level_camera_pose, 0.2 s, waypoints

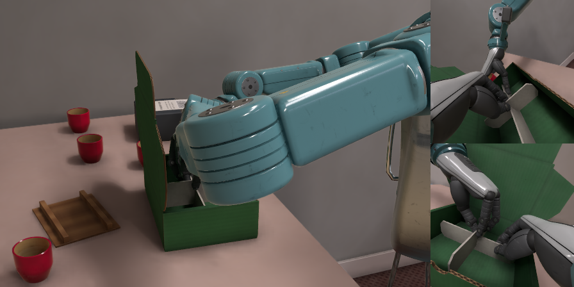R -50 480 952, -4 88 -47, -97 -15 -20, 0, tips 16 42 124, 21 53 125, 5 54 125. L -38 457 895, -5 98 18, 25 19 -95, 0, tips 15 -41 123, 22 -52 126, 3 -53 125. Base. Camera 525, 0 39 92, 100 0 0
R488620488496588453403485480000t500500500i500500500m500500500 L490614474495598518525519405000t500500500i500500500m500500500 B500500500

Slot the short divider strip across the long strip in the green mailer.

Rt505536479i497474486m499487493 L490611474495598517525518405000i500499500m501498500
